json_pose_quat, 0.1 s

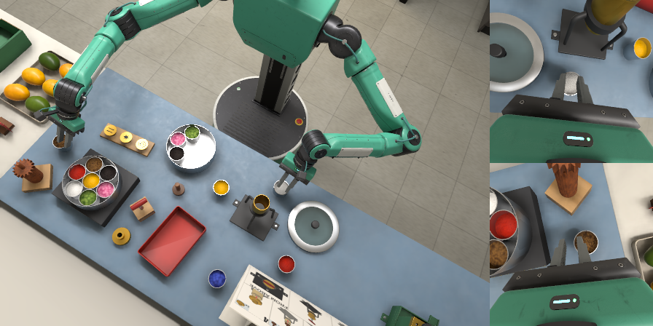R 834 -418 78, 52 -8 -85, -7 -100 5, 22. L 568 317 80, 49 -9 -87, -5 -100 7, 22. Base. Camera 1011 307 1194, -37 -12 -92, -50 86 9
{"right": {"position": [0.834, -0.418, 0.078], "rotation": [0.035, 0.961, -0.024, 0.274], "gripper": 0.022}, "left": {"position": [0.568, 0.317, 0.080], "rotation": [0.041, 0.967, -0.014, 0.252], "gripper": 0.022}, "base": [0.000, 0.000, 0.000]}

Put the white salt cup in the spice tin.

{"left": {"position": [0.568, 0.337, 0.077], "rotation": [0.039, 0.967, -0.011, 0.252]}}
